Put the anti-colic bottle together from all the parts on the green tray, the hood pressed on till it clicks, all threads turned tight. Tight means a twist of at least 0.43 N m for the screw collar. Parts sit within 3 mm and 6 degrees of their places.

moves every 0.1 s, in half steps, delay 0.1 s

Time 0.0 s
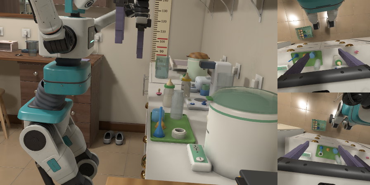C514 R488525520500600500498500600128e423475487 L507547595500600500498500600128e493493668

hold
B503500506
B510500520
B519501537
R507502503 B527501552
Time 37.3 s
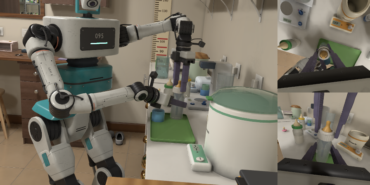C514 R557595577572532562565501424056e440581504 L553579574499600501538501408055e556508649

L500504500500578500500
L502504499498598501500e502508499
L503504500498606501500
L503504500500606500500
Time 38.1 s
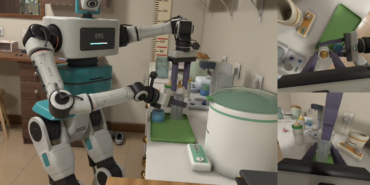C514 R557595577572532562565500424056e440582504 L553579574500600501414500448055e557512649

L503504500500608500500
L502504499500608500500
L502504499500608500500
L503504500500606500500e500502500
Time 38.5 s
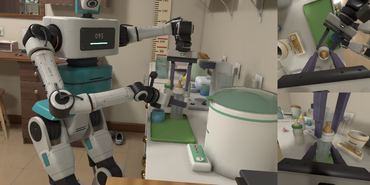C514 R557595577572532562565500424056e440582504 L553579574500600500404500526055e557514649

L503504500500606500500
L503504500500608500500
L503504500500608500500
L503504500500608500500
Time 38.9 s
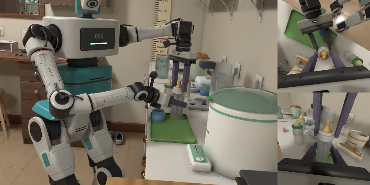C514 R557596577572532562565500424056e440582504 L553579574500600500452500588055e557515649

L502504499500608500500
L502504499500608500500e500502497
L502504499500608500500
L503504500500608500500
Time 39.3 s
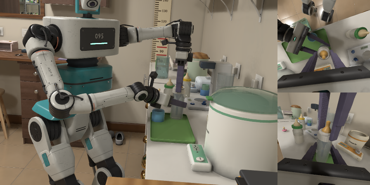C514 R557595577572532562565500424056e440582504 L553580574500600501530500595055e558517649

L503504500500608500500
L503504500500604500500
L502504499500586500500e500502497
L502504499500566500513
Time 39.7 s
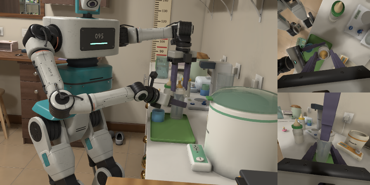C514 R557596577572532562565500424056e440582504 L553580574500600500588500547055e558519649

L502504499500542500500
L502504499500520500500
L502504499500508500500
hold
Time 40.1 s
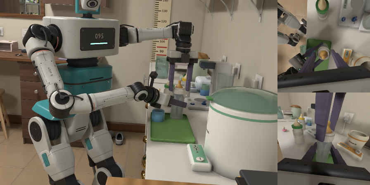C514 R557595577572532562565500424056e440582504 L553580574500600501597500523067e558519649

hold
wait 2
L500500500500476500500
L501500502500450500500
L501500502500424500500
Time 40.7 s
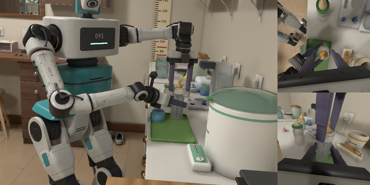C514 R557596577572532562565500424056e440582504 L553580574500600501596500529068e558519648

L500500500500406500500e498490501
L500500500502400499500
L500500500502398499500
L500500500500398500500
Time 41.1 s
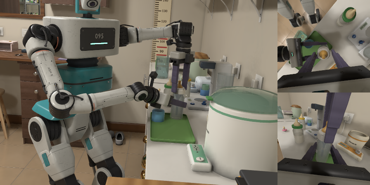C514 R557596577572532562565500424056e440582504 L554580574500600501558500581068e558518649

L500500500500398500500
L500502500500398500500e498488504
L500502500502398499500
L500500500502398499500
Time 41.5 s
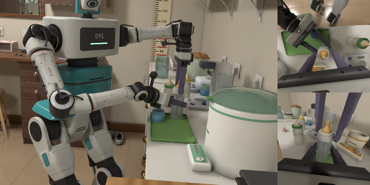C514 R557596577572532562565500424056e440582504 L554580574499600501485499599068e558517649

L500500500499398498500
L502500499499396498500
L500500500500396500500e497488500
L500500500500398500500
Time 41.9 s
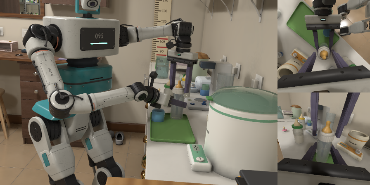C514 R557596577572532562565500424056e440582504 L554580574500600501419500559068e558516649

L502500499500398500500
L500500500500398500500
L500500500502398499500
L500500500502398499500e497486500
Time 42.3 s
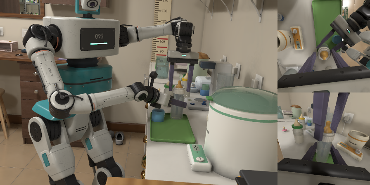C514 R557596577572532562565500424056e440582504 L554580574499600500401499486068e557514649

L500500500502398499500
L500500500500398497500
L502500499499398498500
L500500500500398500500
